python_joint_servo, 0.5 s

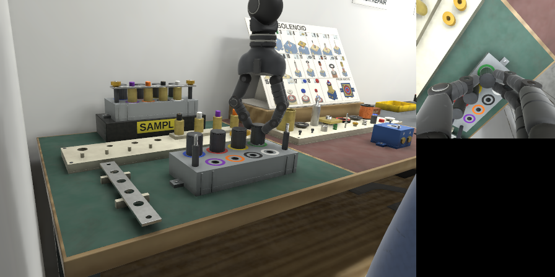R joints 125 28 -120 126 -64 19 -33, 596 -95 103, -2 -1 -100, -80 -59 3, 25, tips 0 -23 176, 15 24 178, -15 25 178. Torso joints 604. Base. Camera 55 386 268, 81 -51 -28, -52 -85 4
arm.servo_j([2.175, 0.493, -2.091, 2.201, -1.113, 0.324, -0.569])
arm.gripper.move(0.025)
arm.move_thumb(0.000, -0.023, 0.176)
arm.move_index(0.015, 0.024, 0.178)
arm.move_middle(-0.015, 0.025, 0.178)
torso.move(0.604)
base.move(0.000, 0.000, 0.000)

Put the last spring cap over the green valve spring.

arm.servo_j([2.133, 0.527, -2.039, 2.200, -1.154, 0.311, 0.379])
arm.gripper.move(0.011)
arm.move_thumb(0.000, -0.011, 0.172)
arm.move_index(0.015, 0.011, 0.174)
arm.move_middle(-0.015, 0.012, 0.175)
